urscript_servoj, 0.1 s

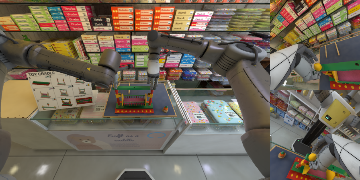R joints 89 44 -71 87 133 -104 -103, 577 -114 1119, 0 1 -100, -99 16 0, 38, tips 14 23 134, 26 78 135, 7 77 135, -11 43 71. L joints 98 56 -91 133 64 -92 125, 579 129 1118, 0 0 -100, -90 -44 0, 38, tips 14 -23 134, 25 -77 136, 6 -78 135, -11 -43 71. Torso joints 780. Base. Head 0 43. Camera 141 0 1484, 73 0 -68, 0 -100 0
servoj([1.5616, 0.7617, -1.2355, 1.5149, 2.3151, -1.8179, -1.8056]) # right
rq_move(160) # right
set_thumb([0.014, 0.023, 0.134]) # right
set_index([0.026, 0.078, 0.135]) # right
set_middle([0.007, 0.077, 0.135]) # right
set_ring([-0.011, 0.043, 0.071]) # right
servoj([1.7036, 0.9816, -1.5953, 2.3280, 1.1129, -1.6027, 2.1888]) # left
rq_move(161) # left
set_thumb([0.014, -0.023, 0.134]) # left
set_index([0.025, -0.077, 0.136]) # left
set_middle([0.006, -0.078, 0.135]) # left
set_ring([-0.011, -0.043, 0.071]) # left
set_torso([0.780])
set_base([0.000, 0.000, 0.0000])
set_head([0.0000, 0.7494])

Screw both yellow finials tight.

servoj([1.5638, 0.7573, -1.2368, 1.5135, 2.3118, -1.8258, -1.8078]) # right
rq_move(168) # right
set_thumb([0.014, 0.027, 0.133]) # right
set_index([0.026, 0.077, 0.135]) # right
set_middle([0.007, 0.076, 0.135]) # right
servoj([1.7084, 0.9710, -1.5969, 2.3193, 1.1254, -1.6147, 2.1899]) # left
rq_move(167) # left
set_thumb([0.014, -0.024, 0.134]) # left
set_index([0.026, -0.076, 0.136]) # left
set_middle([0.006, -0.077, 0.135]) # left
set_base([0.000, 0.000, -0.0002])
set_head([0.0028, 0.7494])
